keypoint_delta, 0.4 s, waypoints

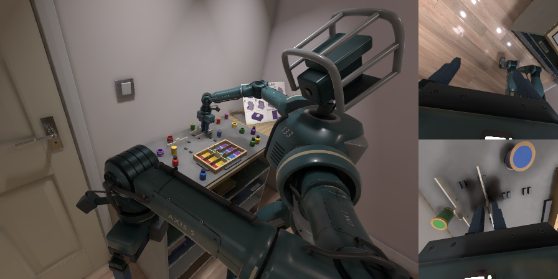R 17 599 1114, 0 100 0, 71 0 -71, 17. L -95 404 228, 0 100 0, 28 0 96, 110. Base. Camera 650, 4 51 86, 100 -8 0

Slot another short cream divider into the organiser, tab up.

R500507501500499498500499498 L500500500 B500500500
